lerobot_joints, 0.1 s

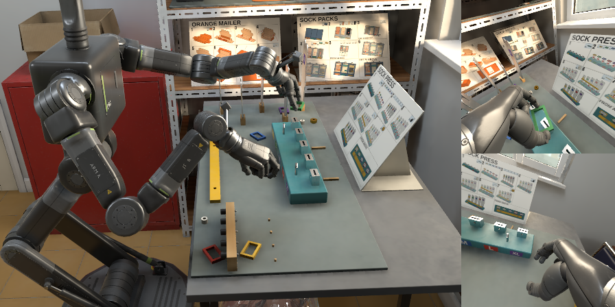R joints 33 26 -21 114 28 -88 47, 517 -162 132, 8 32 -94, 99 -15 4, 46, tips 15 16 124, 23 77 125, 6 77 126, -10 40 66, -21 39 60. L joints 73 17 -57 76 18 -108 116, 647 181 196, 38 -9 -92, -26 -97 -1, 34, tips 15 -12 124, 15 -77 125, 6 -45 63, -11 -43 56, -22 -42 51. Torso joints 294. Base. Camera 521 -1270 807, -6 87 -48, 100 5 -4
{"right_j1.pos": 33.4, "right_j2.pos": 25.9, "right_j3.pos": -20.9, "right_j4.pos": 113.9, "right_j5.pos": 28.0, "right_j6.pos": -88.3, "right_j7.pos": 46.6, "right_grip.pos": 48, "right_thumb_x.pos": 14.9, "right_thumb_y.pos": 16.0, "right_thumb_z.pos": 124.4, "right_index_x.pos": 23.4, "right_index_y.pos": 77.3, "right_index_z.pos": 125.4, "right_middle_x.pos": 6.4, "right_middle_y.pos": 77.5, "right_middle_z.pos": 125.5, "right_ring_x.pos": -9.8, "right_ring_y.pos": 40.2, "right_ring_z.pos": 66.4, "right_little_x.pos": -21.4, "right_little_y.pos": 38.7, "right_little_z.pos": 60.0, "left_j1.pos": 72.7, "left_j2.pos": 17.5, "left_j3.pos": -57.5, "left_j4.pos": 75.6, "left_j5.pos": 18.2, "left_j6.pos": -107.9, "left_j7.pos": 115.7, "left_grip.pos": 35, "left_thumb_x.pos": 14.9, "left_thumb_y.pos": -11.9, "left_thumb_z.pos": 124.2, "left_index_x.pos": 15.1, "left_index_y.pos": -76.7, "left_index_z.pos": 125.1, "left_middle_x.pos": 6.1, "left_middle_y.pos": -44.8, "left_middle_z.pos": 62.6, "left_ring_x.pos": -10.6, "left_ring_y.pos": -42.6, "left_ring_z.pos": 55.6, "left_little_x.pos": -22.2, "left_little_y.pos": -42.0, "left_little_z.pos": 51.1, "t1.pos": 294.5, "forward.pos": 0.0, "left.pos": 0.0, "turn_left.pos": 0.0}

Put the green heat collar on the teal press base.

{"right_j1.pos": 33.4, "right_j2.pos": 25.9, "right_j3.pos": -20.8, "right_j4.pos": 113.9, "right_j5.pos": 28.1, "right_j6.pos": -88.3, "right_j7.pos": 46.6, "right_grip.pos": 48, "right_thumb_x.pos": 14.8, "right_thumb_y.pos": 16.1, "right_thumb_z.pos": 124.3, "right_index_x.pos": 23.4, "right_index_y.pos": 77.4, "right_index_z.pos": 125.4, "right_middle_x.pos": 6.4, "right_middle_y.pos": 77.5, "right_middle_z.pos": 125.5, "right_ring_x.pos": -9.8, "right_ring_y.pos": 40.3, "right_ring_z.pos": 66.4, "right_little_x.pos": -21.2, "right_little_y.pos": 38.7, "right_little_z.pos": 60.1, "left_j1.pos": 71.3, "left_j2.pos": 12.0, "left_j3.pos": -58.7, "left_j4.pos": 62.9, "left_j5.pos": 14.9, "left_j6.pos": -108.3, "left_j7.pos": 126.2, "left_grip.pos": 20, "left_thumb_x.pos": 15.6, "left_thumb_y.pos": -29.2, "left_thumb_z.pos": 122.3, "left_index_x.pos": 16.6, "left_index_y.pos": -61.2, "left_index_z.pos": 122.4, "left_middle_x.pos": 6.1, "left_middle_y.pos": -44.6, "left_middle_z.pos": 62.8, "left_ring_x.pos": -10.8, "left_ring_y.pos": -42.8, "left_ring_z.pos": 55.3, "left_little_x.pos": -21.4, "left_little_y.pos": -41.3, "left_little_z.pos": 50.9, "t1.pos": 294.5, "forward.pos": -0.2, "left.pos": 0.0, "turn_left.pos": 0.0}
